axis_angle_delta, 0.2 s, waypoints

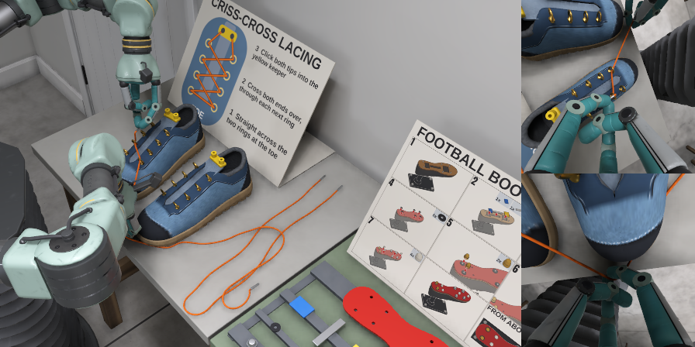R 408 -75 29, 5 17 -98, -29 -94 -17, 10, tips 0 24 112, 7 2 146, -7 3 146. L 481 128 131, -13 -43 -89, -78 -51 36, 10, tips 0 -28 102, 4 -2 145, -6 -3 145. Base. Camera 461 -954 1000, 18 69 -70, 97 -26 0

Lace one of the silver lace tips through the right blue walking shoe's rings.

right position: 0.0 -0.8 -0.1; rotation: -0.06 0.14 -0.99 0.4; gripper: 0.8; thumb: 0.0 0.0 -0.1; index: -0.2 0.1 0.0; middle: 0.1 0.0 -0.1
left position: 0.0 0.0 0.1; rotation: 0.72 -0.59 0.37 0.1; gripper: 0.4; thumb: 0.0 0.1 -0.2; index: -0.3 0.1 -0.4; middle: 0.7 0.2 -0.4
base: 0.0 0.1 0.0
